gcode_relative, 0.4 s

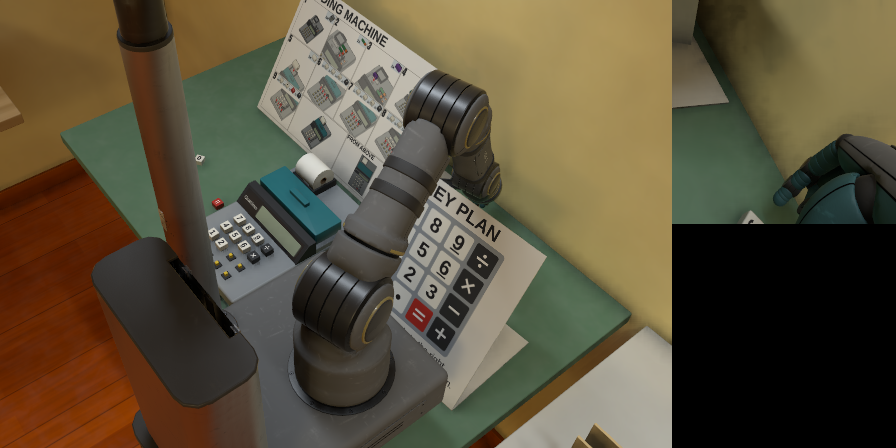R 525 172 39, 0 0 -100, 94 35 0, 16, tips 13 19 104, 13 59 106, 6 37 62. Base. Camera -298 -434 1101, 41 52 -75, 79 -61 1

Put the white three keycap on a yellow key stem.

G91 G1 X0.4 Y0.6 Z-15.6 A0.0 B0.0 C0.0 S11.2
M100 (thumb) 0.1 4.1 0.0
M100 (index) 0.5 -4.7 0.4
